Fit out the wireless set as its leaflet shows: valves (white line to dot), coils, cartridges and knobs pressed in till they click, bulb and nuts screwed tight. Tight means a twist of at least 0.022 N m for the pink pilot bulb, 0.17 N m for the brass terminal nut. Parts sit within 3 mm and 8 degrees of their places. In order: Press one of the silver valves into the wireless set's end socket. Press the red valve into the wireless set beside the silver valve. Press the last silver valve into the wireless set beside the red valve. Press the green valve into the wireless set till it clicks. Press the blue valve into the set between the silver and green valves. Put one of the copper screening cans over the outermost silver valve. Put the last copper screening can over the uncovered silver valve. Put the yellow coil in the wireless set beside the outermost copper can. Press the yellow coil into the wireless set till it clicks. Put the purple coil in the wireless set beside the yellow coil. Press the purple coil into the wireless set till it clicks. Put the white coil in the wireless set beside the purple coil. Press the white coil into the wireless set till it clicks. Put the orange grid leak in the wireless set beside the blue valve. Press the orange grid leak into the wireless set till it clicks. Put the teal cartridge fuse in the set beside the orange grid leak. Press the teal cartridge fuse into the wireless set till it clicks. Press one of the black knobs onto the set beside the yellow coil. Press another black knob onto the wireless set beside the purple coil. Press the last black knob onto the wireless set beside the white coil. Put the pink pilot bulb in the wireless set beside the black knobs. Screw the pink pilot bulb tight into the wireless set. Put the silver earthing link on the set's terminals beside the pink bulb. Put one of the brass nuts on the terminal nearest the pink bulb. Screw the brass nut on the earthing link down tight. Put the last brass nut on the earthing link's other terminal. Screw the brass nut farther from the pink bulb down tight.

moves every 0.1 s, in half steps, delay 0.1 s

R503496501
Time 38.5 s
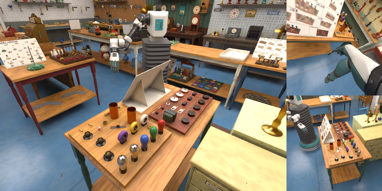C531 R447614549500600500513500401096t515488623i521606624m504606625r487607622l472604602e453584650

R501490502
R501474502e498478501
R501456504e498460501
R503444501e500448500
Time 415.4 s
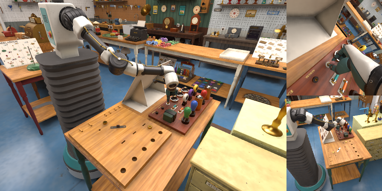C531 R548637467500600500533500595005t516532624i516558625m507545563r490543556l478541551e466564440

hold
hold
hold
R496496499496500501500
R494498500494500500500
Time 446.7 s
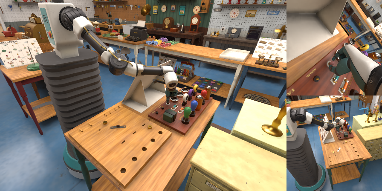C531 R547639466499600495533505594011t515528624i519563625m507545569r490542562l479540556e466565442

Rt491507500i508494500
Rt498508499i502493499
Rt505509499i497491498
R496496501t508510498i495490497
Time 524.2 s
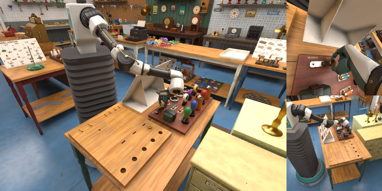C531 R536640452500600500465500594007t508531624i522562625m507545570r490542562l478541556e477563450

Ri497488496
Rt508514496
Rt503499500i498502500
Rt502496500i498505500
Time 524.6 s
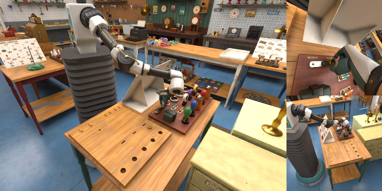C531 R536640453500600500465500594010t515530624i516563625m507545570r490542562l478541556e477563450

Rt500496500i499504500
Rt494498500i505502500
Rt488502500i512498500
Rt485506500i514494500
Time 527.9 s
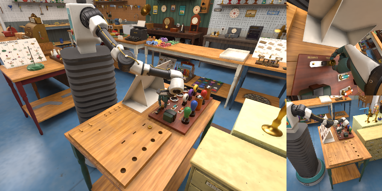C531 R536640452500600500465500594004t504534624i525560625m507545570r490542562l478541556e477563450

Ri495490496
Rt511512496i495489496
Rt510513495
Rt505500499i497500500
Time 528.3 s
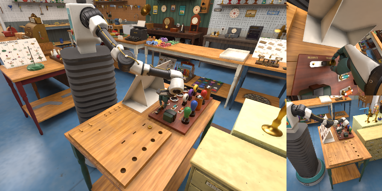C531 R536640452500600500465500594009t511530625i518563625m507545570r490542562l478541556e477563450

Rt503498500i499502500
Rt502496500i500504500
R496496501t499497500i501503500
Rt492499500i506501500
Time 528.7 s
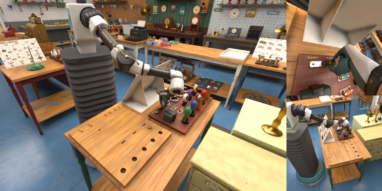C531 R536640452500600500465500594013t516527624i515566625m507545570r490542562l478541556e477563450

Rt486503500i512497500
Rt486507500i514494500
Rt491508499i508493499
Rt500509499i501491498
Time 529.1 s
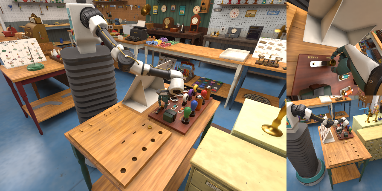C531 R536641452500600500465500594011t503529624i527564626m507545570r490542562l478541556e477563450

Rt507511499i495489497
Rt510512499i494488497
Rt511508500i495491498
Rt511508499i495492497
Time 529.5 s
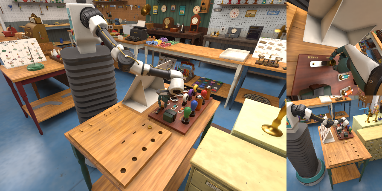C531 R536641452500600500465500594001t502535624i528558625m507545570r490542562l478541556e477563450

Rt511508498i494492496
Rt512508497i494492496
Rt512509497i493491496
Rt512510497i494490496
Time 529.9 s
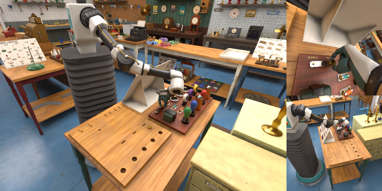C531 R536640452500600500465500594005t505533624i525560625m507545570r490542562l478541556e477563450

Rt512512496i495489496
Rt511513496i497488496
hold
Rt504499500i499501500
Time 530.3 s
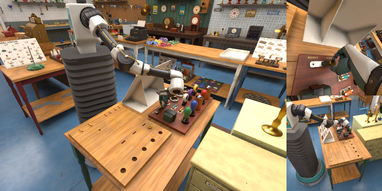C531 R536641452500600500465500594009t513530624i516563625m507545570r490542562l478541556e477563450

Rt502496500i499504500
Rt500496499
Rt495497499i504502499
Rt488501500i510499500
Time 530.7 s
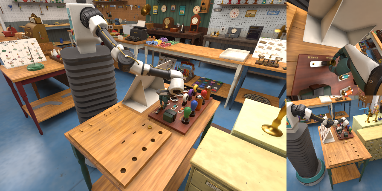C531 R536641452500600500465500594014t516527624i515567625m507545570r490542562l478541556e477563450

Rt485506500i514495500
Rt488508500i512493500
Rt496509500i504492499
Rt505510499i497490498
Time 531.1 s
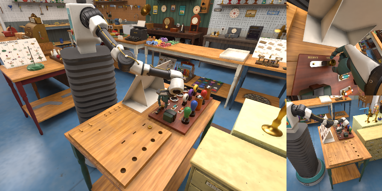C531 R536641452500600500465500594008t501531624i530563625m507545570r490542562l478541556e477563450

Rt510512499i493488497
Rt511508499i494491497
hold
Rt511508498i495492496
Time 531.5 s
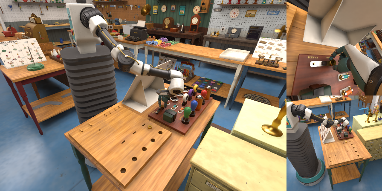C531 R536640452500600500465500594001t502535624i528558625m507545570r490542562l478541556e477563450

Rt511508498i494492496
Rt512509497i493491496
Rt513510497i494490496
Rt512511496i495489496
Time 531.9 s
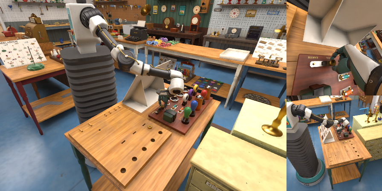C531 R536641452500600500465500594006t506532624i523561625m507545570r490542562l478541556e477563450

Rt511513496i496489496
Rt509514496i498488496
Rt504500500i498500500
Rt503497499i499503500
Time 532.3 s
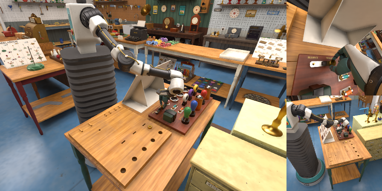C531 R536641452500600500465500594010t514530624i516563625m507545570r490542562l478541556e477563450

Rt502496500i499504500
Rt498497500i502503500
Rt491499500i508500500
Rt486504500i513496500
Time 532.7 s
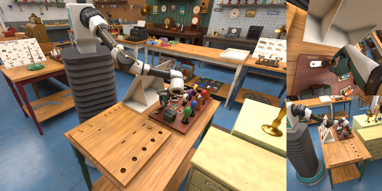C531 R536641452500600500465500594015t516526624i515567625m507545570r490542562l478541556e477563450

Rt486507500i513493500
Rt492508499i507493499
Rt501510499i499491498
Rt508512499i494488497
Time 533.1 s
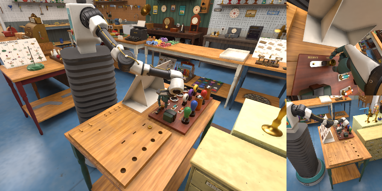C531 R536641452500600500465500594006t500532624i530561625m507545570r490542562l478541556e477563450

Rt510512499i494488497
Rt511508499i495491497
Ri495492497
Rt511508498i494492496
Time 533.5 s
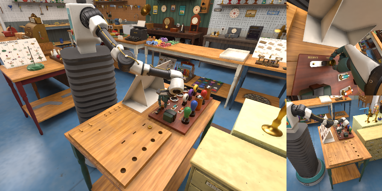C531 R536640452500600500465500594001t503535624i528558625m507545570r490542562l478541556e477563450

Rt512508498i494492496
Rt513509497i494491496
Rt513510496i494490496
Rt512512496i495489496
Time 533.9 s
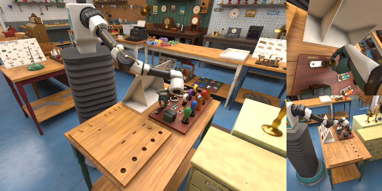C531 R536640452500600500465500594006t507532624i523561625m507545570r490542562l478541556e477563450

Rt510513496
Rt508514496
Rt503499500i498502500
Rt502496500i498504500
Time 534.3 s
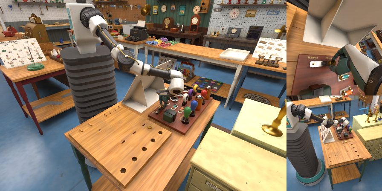C531 R536641452500600500465500594009t515530624i516564625m507545570r490542562l478541556e477563450

Rt500496499
Rt494498499i505502499
Rt487502500i511498500
R497496503t485506500i514494500
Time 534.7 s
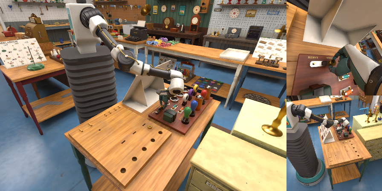C531 R536641452500600500465500594015t514526624i516567625m507545570r490542562l478541556e477563450

Rt490508500i510493500
Rt498509500i503492499
Rt506511499i496490497
Rt509512498i493488496
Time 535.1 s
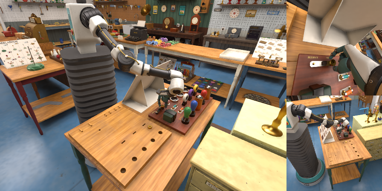C531 R536641452500600500465500594004t500534624i530560625m507545570r490542562l478541556e477563451

Rt511508499i494491497
hold
Rt511508499i495491497
Rt512508497i495491496
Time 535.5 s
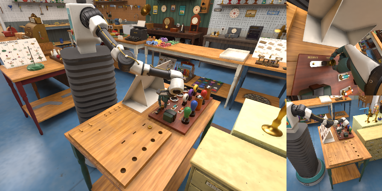C531 R536641452500600500465500594002t503535624i527559625m507545570r490542562l478541556e477563451

Rt512509497i494491496
Rt513510496i494490496
Ri494490496
Rt511513496
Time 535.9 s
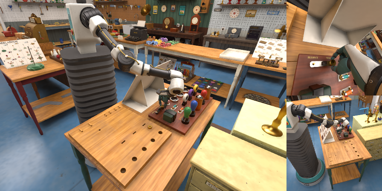C531 R536641452500600500465500594008t508531624i521562625m507545570r490542562l478541556e477563451

Rt509514496
Rt504500500i499501500
Rt502497500i498504500
Rt501496500i499504500
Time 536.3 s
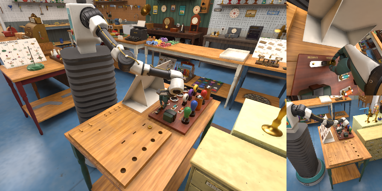C531 R536641452500600500465500594010t515529624i516564625m507545570r490542562l478541556e477563451

Rt496497500i502502500
Rt490500500i509499500
Rt485505500i513495500
Rt487507499i513493499
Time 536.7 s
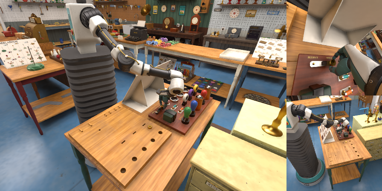C531 R536641452500600500465500594015t512526624i519567625m507545570r490542562l478541556e477563451

Rt495508499i506493499
Rt503510499i498491498
Rt509512499i493488497
Rt511508500
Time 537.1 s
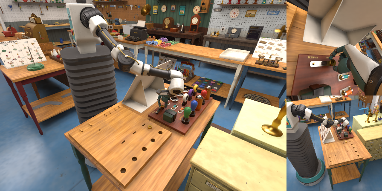C531 R536641452500600500465500594002t501535624i530558624m507545570r490542562l478541556e477563451

Ri495491497
Rt510508499i495492497
Rt511508498i494492497
Rt512509497i494491496
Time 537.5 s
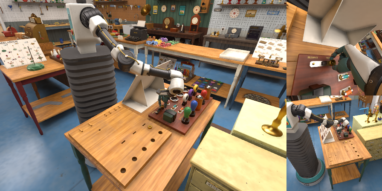C531 R536641452500600500465500594003t503534625i527559625m507545570r490542562l478541556e477563450

Rt512510496i494491496
Rt512511496i495490496
Rt512512496i496489496
hold
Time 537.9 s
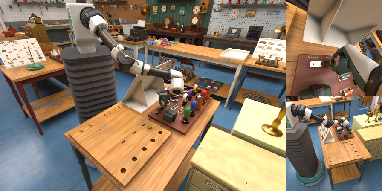C531 R536641452500600500465500594008t509531624i520563625m507545570r490542562l478541556e477563451

Rt505500500i498500500
Rt503498500i498502500
Rt502496500i499504500
Rt498497499i500503499
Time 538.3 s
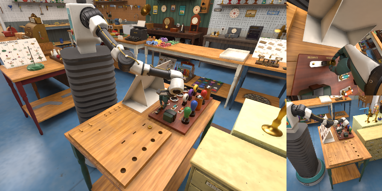C531 R536641452500600500465500594012t516528624i516565626m507545570r490542562l478541556e477563451

Rt492499499i506501499
Rt487503500i512497500
Rt486507500i514494500
Rt491508500i509493500
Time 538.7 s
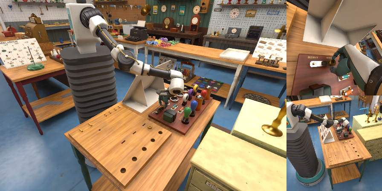C531 R536641452500600500465500594014t508527624i522567625m507545570r490542562l478541556e477563451

Rt500509500i501491499
Rt507511499i495489498
Rt510512498i493488496
Rt510508499i494491497
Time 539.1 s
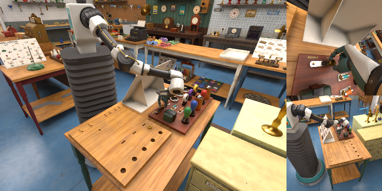C531 R536641452500600500465500594001t502535624i529558625m507545570r490542562l478541556e477563451

Rt511507499i495492497
Rt511508498i495492496
Rt511508497i494492496
Rt512509497i494491496
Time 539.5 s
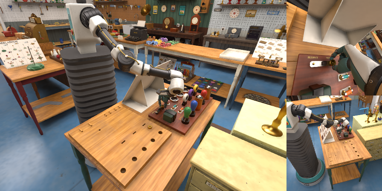C531 R536641452500600500465500594003t504534624i526559625m507545570r490542562l478541556e477563451

Rt512510497i494490496
Rt512512496i495489496
Rt511513496
Ri499488496
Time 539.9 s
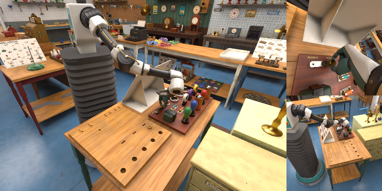C531 R536641453500600500465500594009t510530624i518563625m507545570r490542562l478541556e477563451

Rt503499500i498501500
Rt502496500i498504500
Ri499504500
Rt496498500i504502500
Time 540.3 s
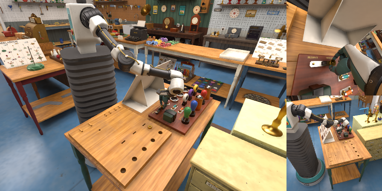C531 R536641452500600500465500594012t516528624i515565625m507545570r490542562l478541556e477563451

Rt488501500i510499500
Rt485505500i514495500
Rt487507499i511493499
Rt496509499i504492499
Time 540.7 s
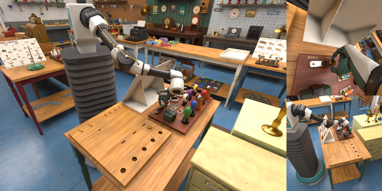C531 R536641452500600500465500594013t505528625i525565625m507545570r490542562l478541556e477563451

Rt505511499i497490498
Rt510512499i494488497
Rt511508499i494491497
hold
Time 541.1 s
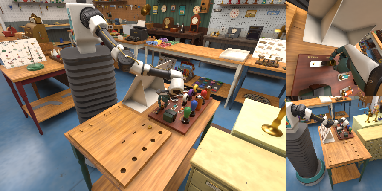C531 R536641452500600500465500594001t502535624i529558625m507545570r490542562l478541556e477563451

Rt511508499i495492497
Rt511508498i494492496
Rt512509497i494491496
Rt513510497i494490496
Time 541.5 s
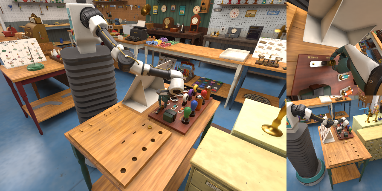C531 R536641452500600500465500594004t504534624i525560625m507545570r490542562l478541556e477563451

Rt513511496i495489496
Rt512512496i496489496
hold
R496496501t504500500i498500500
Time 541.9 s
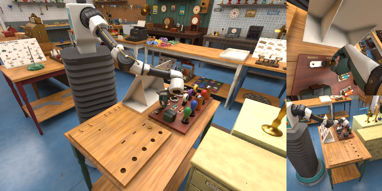C531 R536641453500600500465500594009t512530624i517563625m507545570r490542562l478541556e477563451

Rt502497500i498503500
Rt502496500i499504500
Rt498497499i502503499
Rt491500500i508501500
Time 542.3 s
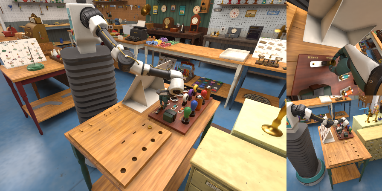C531 R536641452500600500465500594014t516527624i515566625m507545570r490542562l478541556e477563451

Rt486504500i513496500
Rt486507500i513493500
Rt493508499i507492499
Rt501510499i499491498
